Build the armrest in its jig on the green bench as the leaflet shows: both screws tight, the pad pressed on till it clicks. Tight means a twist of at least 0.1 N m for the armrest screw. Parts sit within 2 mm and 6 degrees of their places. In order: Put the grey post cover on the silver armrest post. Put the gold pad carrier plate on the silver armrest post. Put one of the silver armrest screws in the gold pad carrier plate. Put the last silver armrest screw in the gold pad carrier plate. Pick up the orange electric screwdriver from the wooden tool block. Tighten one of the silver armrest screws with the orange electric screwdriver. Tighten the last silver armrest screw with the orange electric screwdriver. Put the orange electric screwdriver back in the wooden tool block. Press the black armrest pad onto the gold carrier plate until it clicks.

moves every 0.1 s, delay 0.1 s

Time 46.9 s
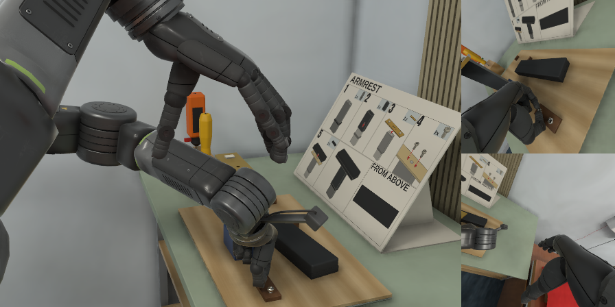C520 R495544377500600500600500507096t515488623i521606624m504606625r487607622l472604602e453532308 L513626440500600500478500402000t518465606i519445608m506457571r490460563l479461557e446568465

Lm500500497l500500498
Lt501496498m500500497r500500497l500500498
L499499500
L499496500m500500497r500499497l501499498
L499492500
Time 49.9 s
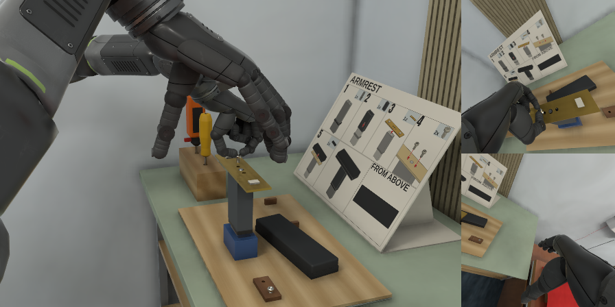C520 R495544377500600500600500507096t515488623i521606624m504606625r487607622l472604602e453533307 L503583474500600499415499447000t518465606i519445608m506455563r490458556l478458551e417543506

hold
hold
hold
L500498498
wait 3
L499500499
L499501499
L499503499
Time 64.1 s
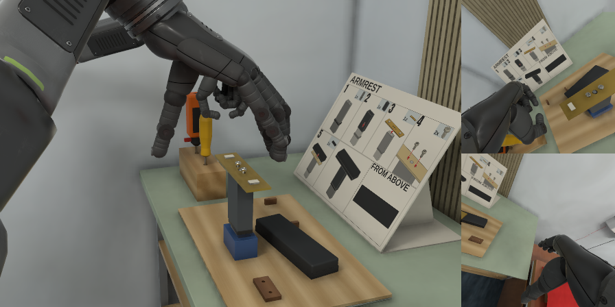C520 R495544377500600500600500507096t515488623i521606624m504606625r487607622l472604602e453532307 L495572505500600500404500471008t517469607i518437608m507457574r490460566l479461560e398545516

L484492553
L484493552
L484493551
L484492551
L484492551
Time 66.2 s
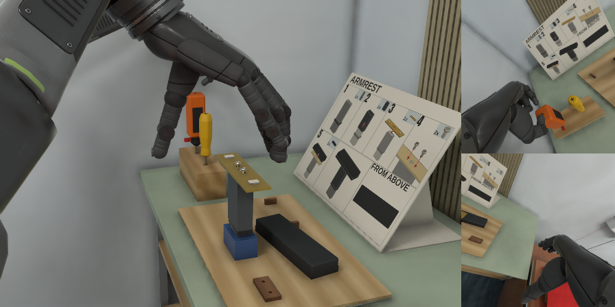C520 R495544377500600500600500507096t515488623i521606624m504606625r487607622l472604602e453533307 L480569562500600500404500471018t518475614i517428618m507457585r490462571l479462562e393544518

Lt498526501i504481499m497449522r497440535l491438533
Lt496512498i503492498m501472504r500455510l493444511
Lm501486500r500479499l497466494
Lr500488498l501488495
Lr500493499l501495497
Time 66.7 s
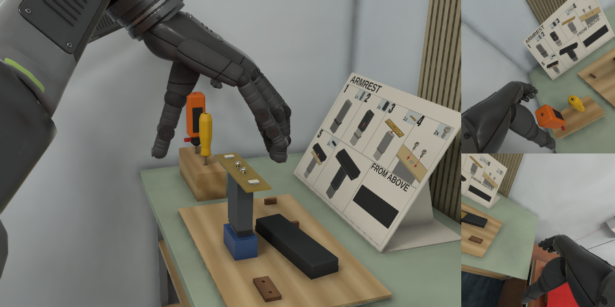C520 R495544377500600500600500507096t515488623i521606624m504606625r487607622l472604602e453533307 L480569562500600500404500471096t515512623i521394624m503396626r488399622l471399604e393544518

hold
hold
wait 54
L499511498t500495501i500503501m500501499r500501500l500502501
L499523498t500489502i500512502m500507500r500507500l500506503
L499528499t500485501i500517502m500512500r500512500l500510504
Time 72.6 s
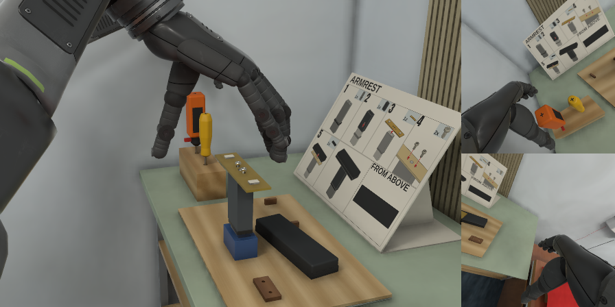C520 R495544377500600500600500507096t515488623i521606624m504606625r487607622l472604602e453533307 L480571562500600500404500471096t515511623i521395624m504394626r488394622l472399604e393545518

L499524499t500488500i500513500m500512500r500512500l500505502
L499520499t500493500i500503500m500511500r500511500l500504502
L499515498t500497500i500502500m500505500r500505500
L499508499i500501500m501500500r500504500
Lt500494500i500504500m500499500
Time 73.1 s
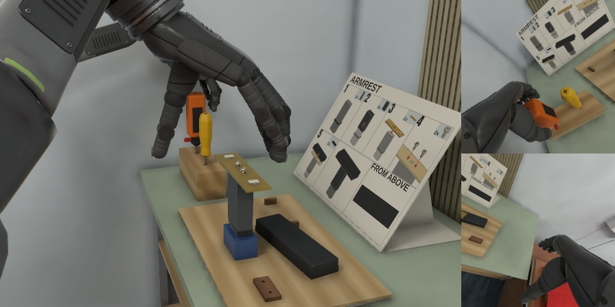C520 R495544377500600500600500507096t515488623i521606624m504606625r487607622l472604602e453533307 L480584562500600500404500471069t515494625i521411626m504410625r488410622l473410609e389550519

L499499499t500500499i500501500m500502500
Lt500496500i500502500
Lt500503500i500499500m500503500
Lt500495500i500504500m500504500r500505500l500505500
Lt500496500i500504500m500505500
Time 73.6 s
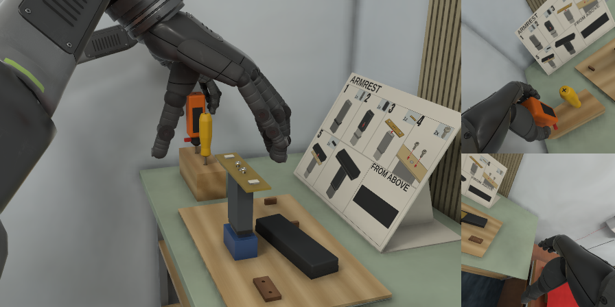C520 R495544377500600500600500507096t515488623i521606624m504606625r487607622l472604602e453533307 L480584562500600500404500471064t515491625i521413626m504412625r488412622l473410609e389550519

Li500504500m500505500r500505500l500505500
Lt500496500i500504500m500505500r500505500l500505500
Li500505500m500505500r500505500l500505500
Lt500496500i500505500m500505500r500505500l500505500
Lt500496500i500505500m500505500r500505500l500505500
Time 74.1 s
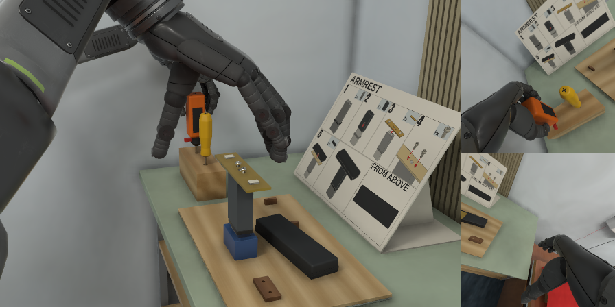C520 R495544377500600500600500507096t515488623i521606624m504606625r487607622l472604602e453533307 L480584562500600500404500471050t515485624i521421626m504420626r488421622l473420609e389550519

Lt500496500i500506500m500505500r500505500l500505500
Lt500496500i500506500m500505500r500505500l500505500
Lt500496500i500506500m500505500r500505500l500505500
Lt500501500i500501500m500506500r500505500l500505500
Lt500493499i500504499m500502499r500505500
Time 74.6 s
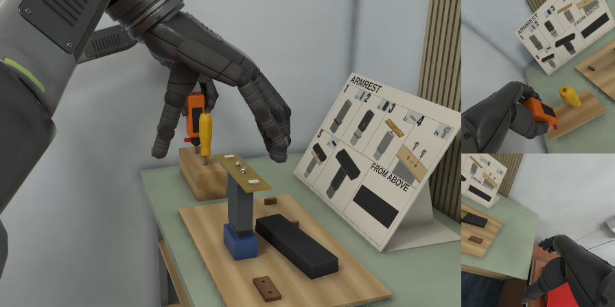C520 R495544377500600500600500507096t515488623i521606624m504606625r487607622l472604602e453533307 L480584562500600500404500471040t515482625i521428626m504427626r488428622l473428609e389550519

Lt501477495i500511497m500504498r500502499
Lt503463488i500518495m500507497r500504499
Lt503461486i499520494m500509497r500505499
Lt503462486i499522494m500511497l500502500
hold
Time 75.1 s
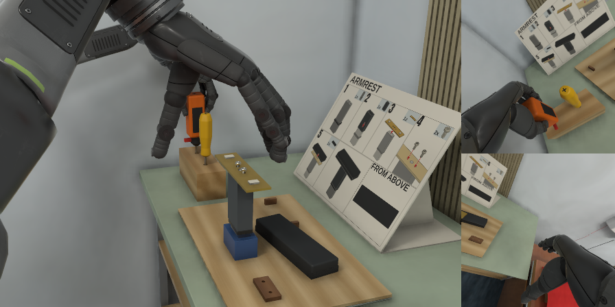C520 R495544377500600500600500507096t515488623i521606624m504606625r487607622l472604602e453533307 L480584562500600500404500471036t516479624i521428625m504428625r487429622l473431609e389550519

hold
Lr501506498
L499496499
L499487498
L499474498500500499500
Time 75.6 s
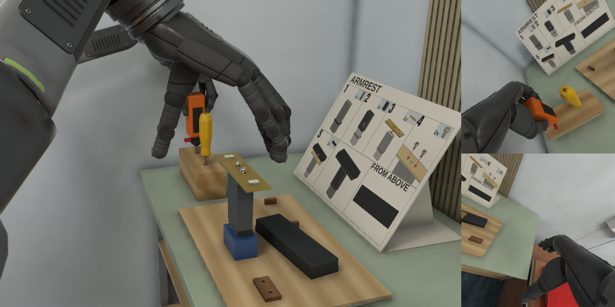C520 R495544377500600500600500507096t515488623i521606624m504606625r487607622l472604602e453533307 L480584562500600500404500471036t516479624i521428626m504428625r487429622l473432609e389550519

L499458498
L500448498
L504445496e524475490
L510448493t501463486i500523493r501505499e530472486
L521456485e536471480
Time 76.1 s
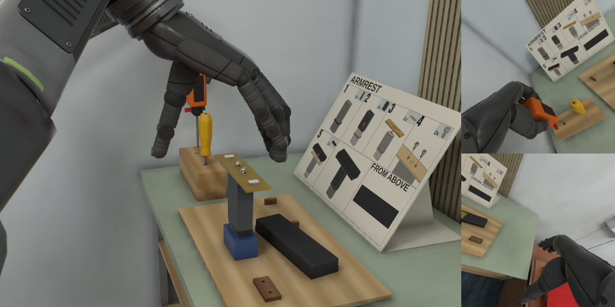C520 R495544377500600500600500507096t515488623i521606624m504606625r487607622l472604602e453532307 L482559561501600500404501471036t516479624i521428626m504428625r487429622l473432609e398540515

L531465476500499501500e539474475
L534473467e533480477
Re501499501 L532479460e523488483
L527484456e515494488
L524484452e511495492
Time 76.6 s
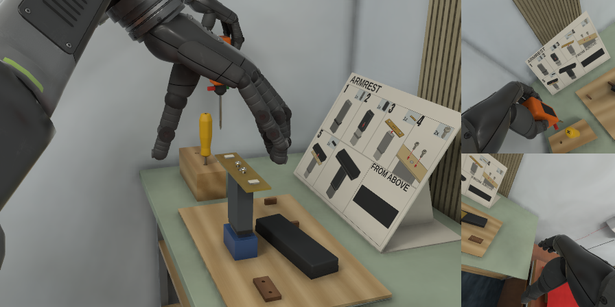C520 R495545377500600500600500507096t515488623i521606624m504606625r487607622l472604602e453532307 L498547544500600500405500470036t516479624i522428626m504428625r488429622l473432609e412531506

Re501499501 L519484450500499500500t500463486e506496495
L515486448e505497495
Re502503502 L512487447e505497495
L510487446e504496494
L506489447e505497494
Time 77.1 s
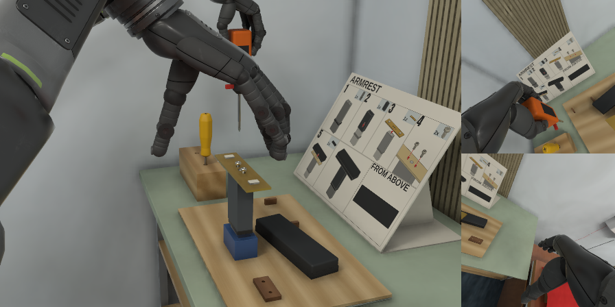C520 R495544377500600500600500507096t515488623i521606624m504606625r487607622l472604602e453533307 L506541518500600500405500469036t515479624i522428626m504428626r488429622l473432609e414529504

L503485446499499500500e505495493
L500486445e508493491
L498485445e508491490
L496487447e507491490
L495487448500500500500
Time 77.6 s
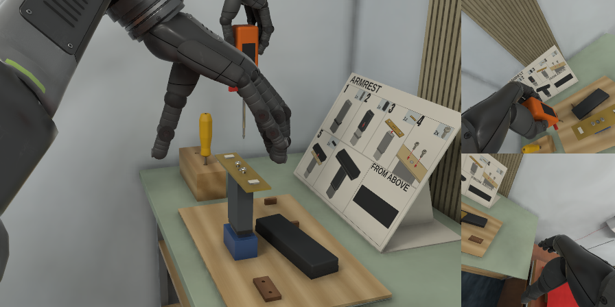C520 R495544377500600500600500507096t515488623i521606624m504606625r487607622l472604602e453533307 L507535489500600499405500468036t515479624i522428626m504428626r488429622l473432609e417525500

L494488454500499500500
L493489460
L494494472
L495498481
L497499490
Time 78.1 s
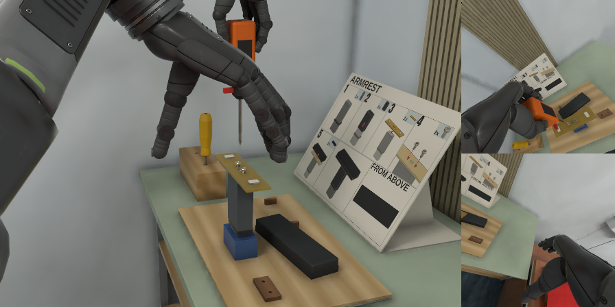C520 R495544377500600500600500507096t515488623i521606624m504606625r487607622l472604602e453532308 L504532472500600499406500467036t515479624i522428626m504428626r488429622l473432609e420523497

hold
hold
L499504499
L499510499500500501500
L499512499
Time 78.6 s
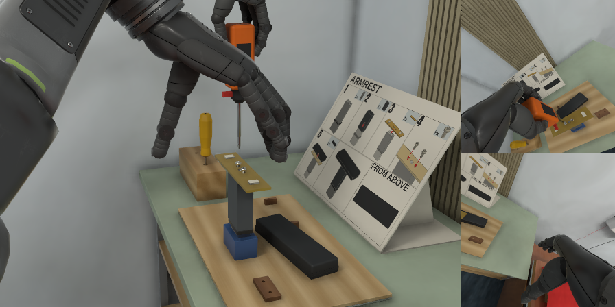C520 R495544377500600500600500507096t515488623i521606624m504606625r487607622l472604602e453532308 L504535471500600499405499467036t515479624i522428626m504428626r488429622l473432609e420524497

L499508499
L498503499
hold
hold
hold
L499498499
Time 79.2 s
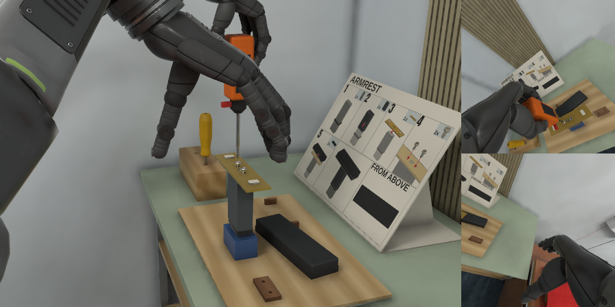C520 R495544377500600500600500507096t515488623i521606624m504606625r487607622l472604602e453532307 L504538471499600499405499467036t515479624i522428626m504428626r488429622l473432609e420526498

L499501499500501500500
L499503499
L499504499500502500500
L499504499t502463487i498523493m501512496r501507498
L499505499500502500500
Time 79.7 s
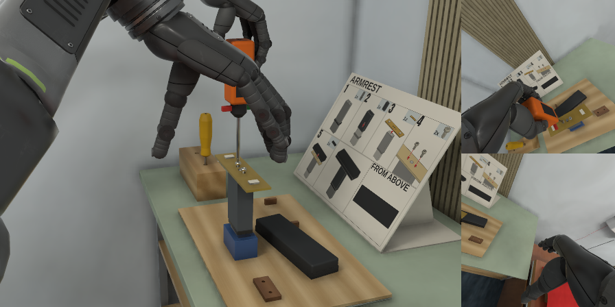C520 R495544377500600500600500507096t515488623i521606624m504606625r487607622l472604602e453532308 L504540471499600499405499470036t515479624i521428626m504428626r488429622l473432609e419527499

L498506499500502500500
L499507499500502500500
L500508500500502501500
L500509500501502501500
L500509500501502501500
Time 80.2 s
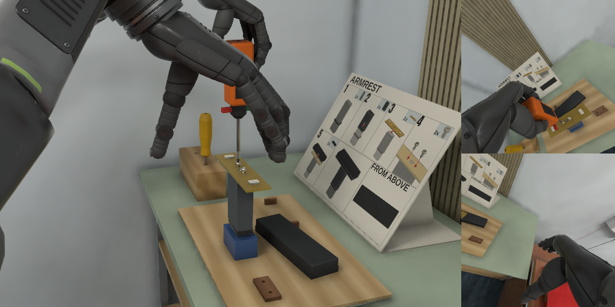C520 R495544377500600500600500507096t515488623i521606624m504606625r487607622l472604602e453533308 L504541471501600499404500473036t516479624i520428625m504428625r488429621l473432609e419528500

L499509501500502501500
L499510501
L499510501500502501500
hold
L500509500500502502500
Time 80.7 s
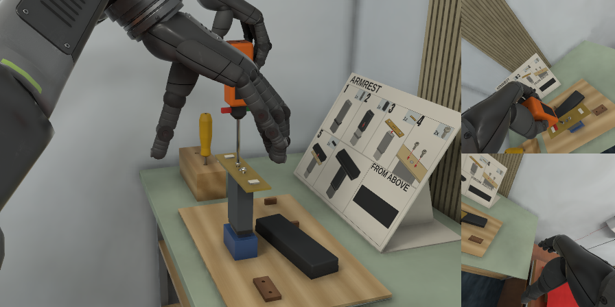C520 R495544377500600500600500507096t515488623i521606624m504606625r487607622l472604602e453533308 L504541471501600499403501476036t516479624i520428625m504428625r488430621l473432609e419529501

L500509500500502502500
L499509500500502501500
L499509501500502501500t500463487m501511497r501505499
L499509501500502501500
L499509501500502501500
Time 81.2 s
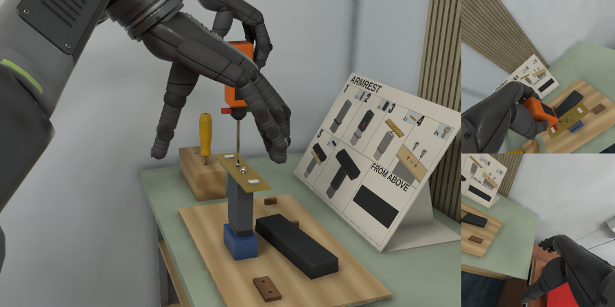C520 R495544377500600500600500507096t515488623i521606624m504606625r487607622l472604602e453533308 L504541471500600499402500480036t516479624i520428625m504428625r488429621l473432609e418529501

L499509501500502501500
hold
L499509501501502501500
hold
L499509500500502502500
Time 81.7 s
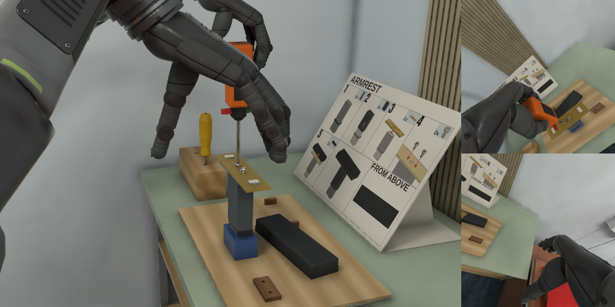C520 R495544377500600500600500507096t515488623i521606624m504606625r487607622l472604602e453533308 L504541471501600499401500483036t516479624i520428625m504428625r488429621l473432609e418530501

L500509500500502502500
L500509501500502501500
L499509501500502501500
L499510501500502501500
L499509500500502501500
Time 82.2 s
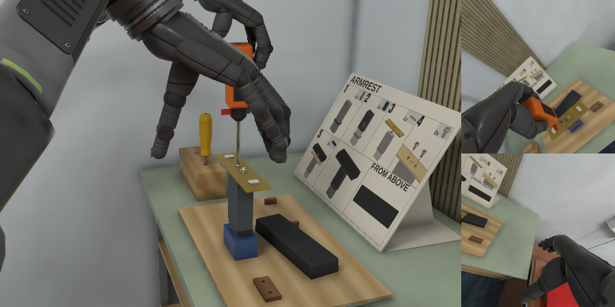C520 R495544377500600500600500507096t515488623i521606624m504606625r487607622l472604602e453533308 L504542471500600499401500487036t516479624i520428625m505428625r488429621l473432609e418530502

L499509500500502501500
L500509501500502501500
L499509500t497463486r500504499
L499498499500500500500t491463486m501508498r499503500
hold
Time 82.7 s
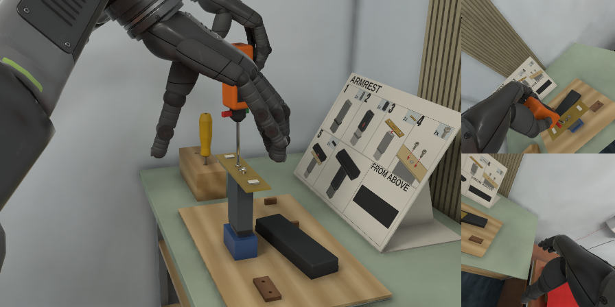C520 R495544377500600500600500507096t515488623i521606624m504606625r487607622l472604602e453533308 L503542472500600499401500487033t527477624i517427625m504432624r488434620l473432609e418530502

Lt484464486i503525493m501506498r500502500
Lt483464486r500503500
Lt482464486
L499498497500501500500
L500496498500494500500
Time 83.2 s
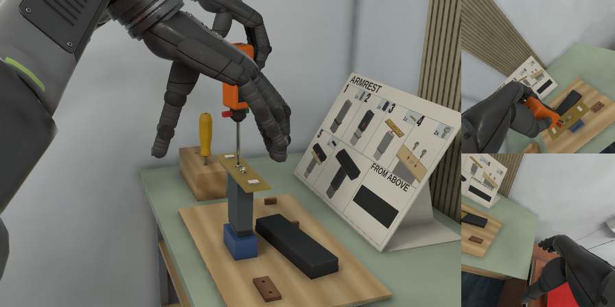C520 R495544377500600500600500507096t515488623i521606624m504606625r487607622l472604602e453532308 L504542471501600499401500485034t525478624i518427625m504431625r488437621l473432609e418530502

L500495498500487500500
L500494499500484500500
L500493499500484500500t485463485m501508497r501505498
L500493500500483499500
L499493500500482499500
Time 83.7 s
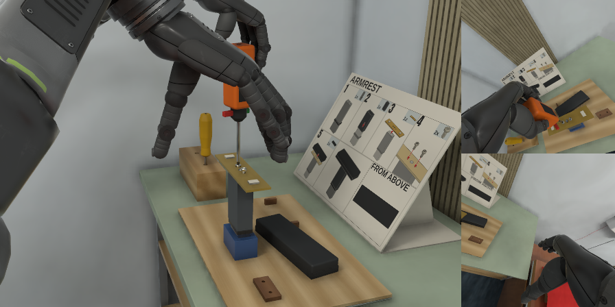C520 R496544377500600500600500507096t515488623i521606624m504606625r487607622l472604602e453532307 L504542471500600499410500456036t514479624i520428626m504429625r487431622l473432609e421527498

L499494499500482499500t492463486i501522494
L499494499500482500500e509490487
L499494499501482500500t499462486i500518494r501511497e507489487
L499494499501483500500t503462487i500517495
L499499499501490501500t507462487i500515495r501512496
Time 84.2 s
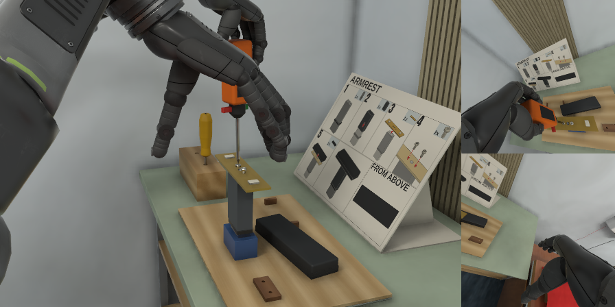C520 R495544377500600500600500507096t515488623i521606624m504606625r487607622l472604602e453532307 L504540472502600499430501429035t504481623i521432625m505429625r488426622l473432609e424523493

Lt509462487r500512496
hold
L499499499500500500500t508461487r500510497
hold
Lt508461487m499509497r500509498
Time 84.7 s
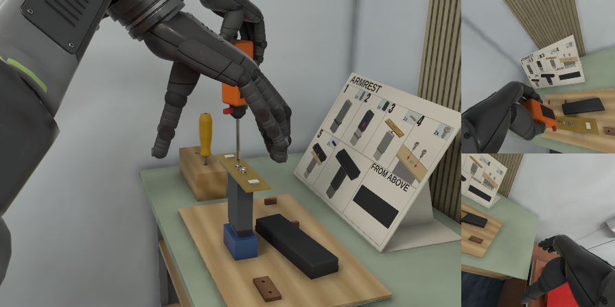C520 R495544377500600500600500507096t515488623i521606624m504606625r487607622l472604602e453533308 L505540472501600499432500427036t509481624i522431625m505429625r488428621l473432609e425523492

L500495497500505500500
L501491495500511500500
L501490493500515500500
L501491491500516501500t506461486i499519494
L501495489500516501500
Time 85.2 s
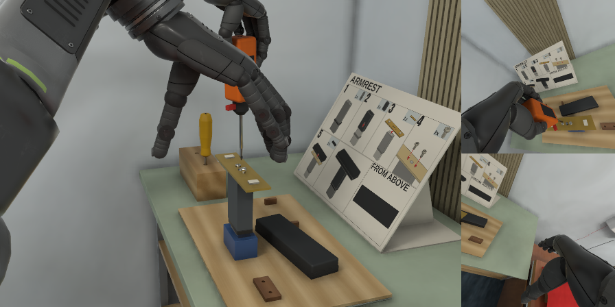C520 R495544377500600500600500507096t515488623i521606624m504606625r487607622l472604602e453533308 L505538470501600499421500439036t512480624i522430625m505429625r487429621l473432609e424523493

L501497487500517500500
L500499487500517500500
L499498487500517500500
L499498490500512500500
L499498495500505500500
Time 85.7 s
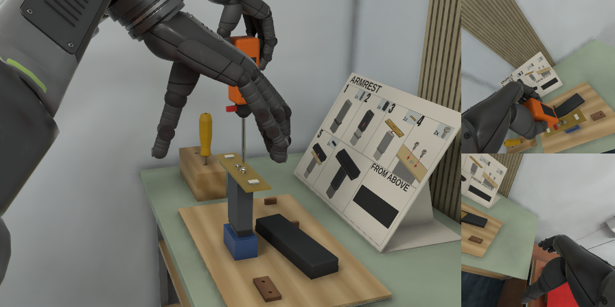C520 R495544377500600500600500507096t515488623i521606624m504606625r487607622l472604602e453533308 L506538464499600499406499466036t514480624i522429625m505429625r487430621l473432609e424525494

hold
hold
L499497499500500500500t505462486i498519494r501508498
L499499499
L498502499500501500500
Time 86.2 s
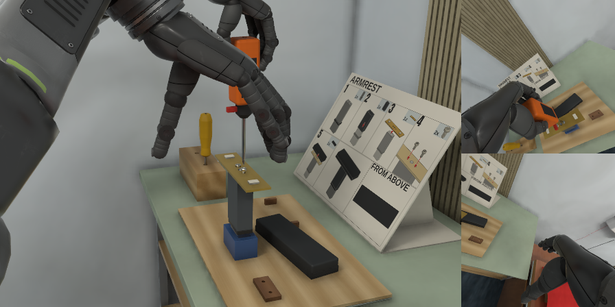C520 R495544377500600500600500507096t515488623i521606624m504606625r487607622l472604602e453533308 L506538463499600499405499467036t515480624i521429625m504429625r488430621l473432609e424525494

L498505499500502500500
L499505499500502500500
L499505499500502500500i500521494r500508498
L499505499500502500500
L499507499500502501500
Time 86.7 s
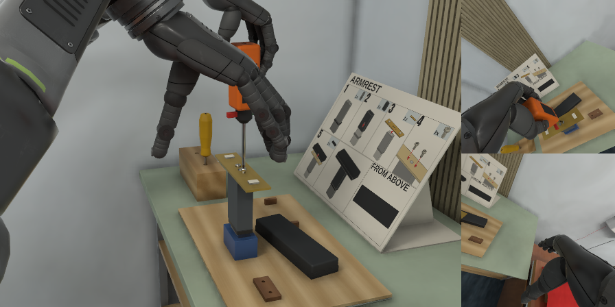C520 R495544377500600500600500507096t515488623i521606624m504606625r487607622l472604602e453532308 L506540463500600499404499471036t517479624i520428625m504429625r487431621l473432609e423527495

L499508499500502501500
L499509500500502501500
L499509501500502501500t500463486m500508498
L500509501
L500509500500502502500
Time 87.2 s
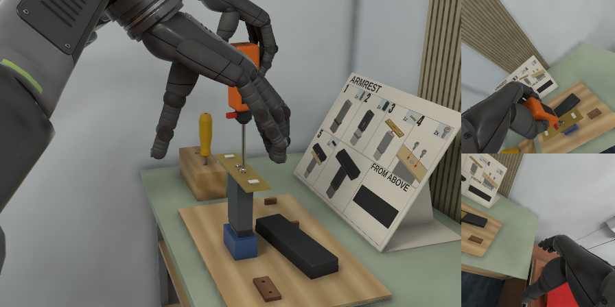C520 R495544377500600500600500507096t515488623i521606624m504606625r487607622l472604602e453533308 L506541463501600499403500474036t518479624i520428625m504430625r487432621l473432609e423528496

hold
L499509500500502501500t499463487r501507498
L499509501500502501500
L499509501500502502500
L499509500500502502500t498463487
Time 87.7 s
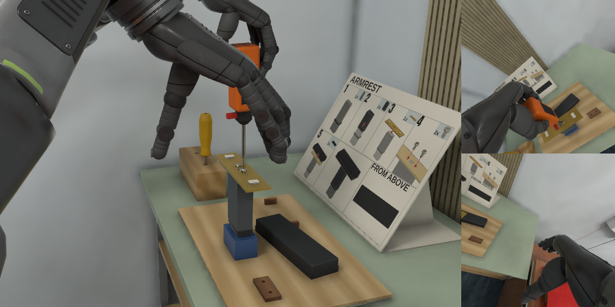C520 R495544377500600500600500507096t515488623i521606624m504606625r487607622l472604602e453533308 L506541463501600499403500477036t517479624i520428625m504430625r487432621l473432609e423529497

L499509500
L499510500500502501500
L499509501500502501500
L499509501500502502500
L499509501500502502500
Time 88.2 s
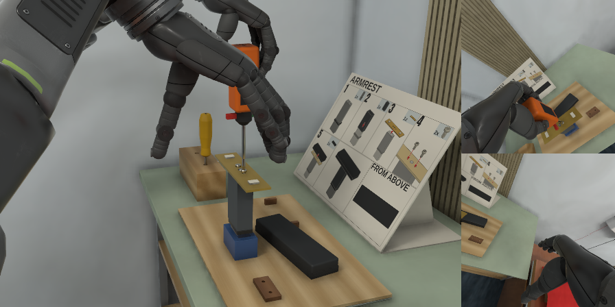C520 R495544377500600500600500507096t515488623i521606624m504606625r487607622l472604602e453533308 L506541463500600499402500481036t517480624i520428625m504429625r487432621l473432609e423529497

L499510500t498463486m501507498
L499510500500502501500
hold
L500509501500502502500
L500509501500502502500
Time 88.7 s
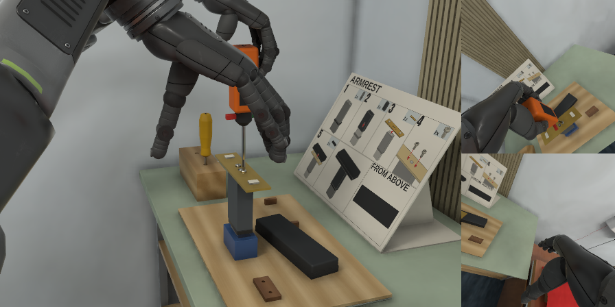C520 R495544377500600500600500507096t515488623i521606624m504606625r487607622l472604602e453533308 L506542463500600499401500484036t515480624i520429625m505429625r487431621l473432609e422530498

L499509501500502501500
L499509501500502501500
L499509501
L499509500500502502500
L499509500
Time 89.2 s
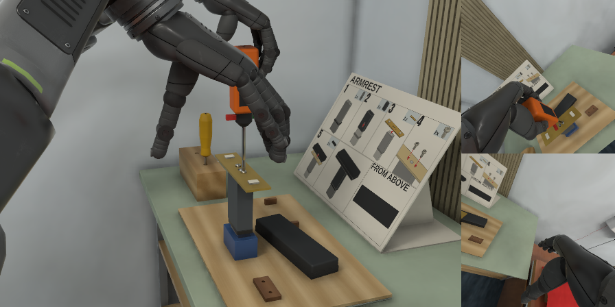C520 R495544377500600500600500507096t515488623i521606624m504606625r487607622l472604602e453533308 L506542463500600499401500488036t516479624i520428625m504429625r487432621l473432609e422530498

L499509500500502501500t497463487m500507499
L499498499500500500500t492464487i501524494r501506498
Lt487465487i502526493
Lt485466487m501507498
Lt484465486
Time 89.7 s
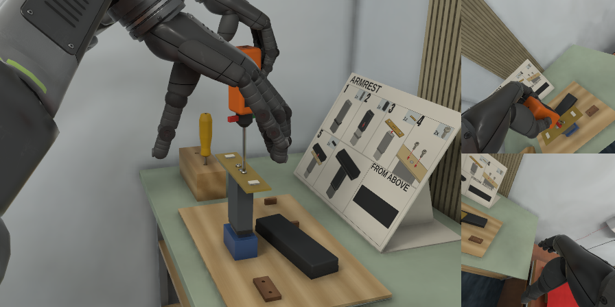C520 R496544377500600500600500507096t515488623i521606624m504606625r487607622l472604602e453533308 L506542464500600499401500486035t525477624i518426626m504430625r488436619l473432609e422530498

hold
L499499498500501500500
L499497499500495500500
L500495499500488500500
L500494499500484500500t485465486
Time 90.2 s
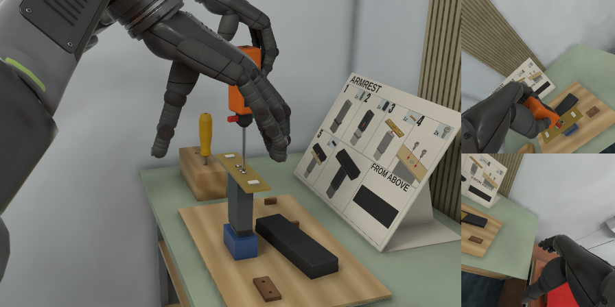C520 R495544377500600500600500507096t515488623i521606624m504606625r487607622l472604602e453533308 L506542464500600499402500479035t522478624i519426626m504430625r488435620l473432609e422530498

L500493499500483500500
L499493500500483500500t489463486i501523493r501506498
L499493500500482500500
L499494499500482500500i501521494r501508497
L499494499501482500500t498463487i500519495r501509497e508490486
